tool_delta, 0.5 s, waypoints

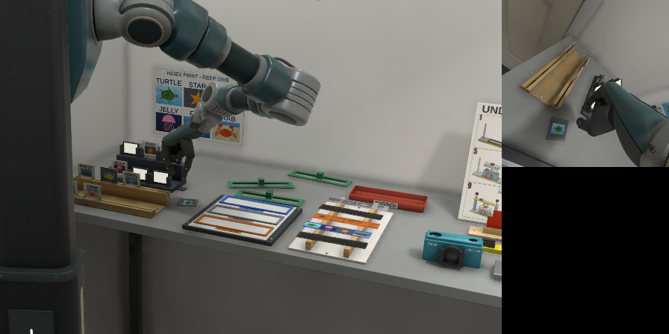R -158 575 1696, 1 100 8, -94 -1 34, 7, tips 15 31 124, 16 63 126, 7 44 74, -10 40 66, -21 39 60. Base. Camera 651, 1 31 95, 100 -4 0

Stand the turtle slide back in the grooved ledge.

R508472516499499469499t500499500i500500500m500499499r500500500l501500500 B500500500
